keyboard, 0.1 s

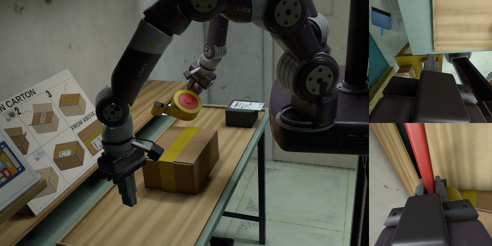R -19 540 1458, -41 82 40, 69 56 -45, 26. L -169 516 753, 1 100 0, 59 -1 81, 0. Base. Camera 740, -4 41 91, 100 9 0

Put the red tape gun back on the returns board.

R> d5 f13 w4 k4 e5 x10
